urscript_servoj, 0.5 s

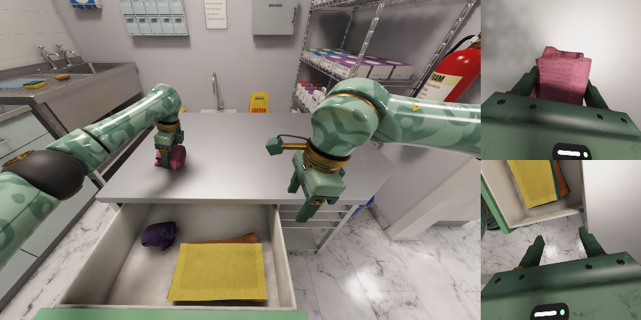R joints 116 42 -87 123 -112 106 -42, 441 -128 919, 1 11 -99, 100 0 1, 66. L joints 98 22 -70 55 113 -134 -12, 677 252 856, -1 21 -98, 100 0 -1, 77. Torso joints 180. Base. Head 0 40. Camera 226 0 1221, 77 0 -64, 0 -100 0
servoj([2.0251, 0.7350, -1.5203, 2.1453, -1.9556, 1.8563, -0.7364]) # right
rq_move(103) # right
servoj([1.7087, 0.3799, -1.2236, 0.9675, 1.9707, -2.3333, -0.2052]) # left
rq_move(76) # left
set_torso([0.180])
set_base([0.000, 0.000, 0.0000])
set_head([-0.0005, 0.6966])

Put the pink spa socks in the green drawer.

servoj([1.7084, 0.3815, -1.2242, 0.9696, 1.9725, -2.3347, -0.2037]) # left
rq_move(86) # left
